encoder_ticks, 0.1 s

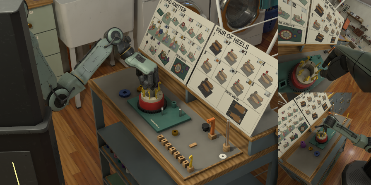R joints 47 10 108 -38 -98 55, 335 -446 158, -3 -6 -100, -41 -91 7, 2, tips 19 41 149, 21 72 151, 8 52 90, -14 48 79. Torso joints 706. Base. Camera -1246 -460 1202, 83 3 -56, 0 -100 -5
2578,2167,3281,1618,929,2674,2,19,41,149,21,72,151,8,52,90,-14,48,79,706,0,0,2048

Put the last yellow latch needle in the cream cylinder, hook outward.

2587,2166,3285,1617,925,2674,2,20,40,149,21,72,151,8,52,90,-14,48,79,706,0,0,2048
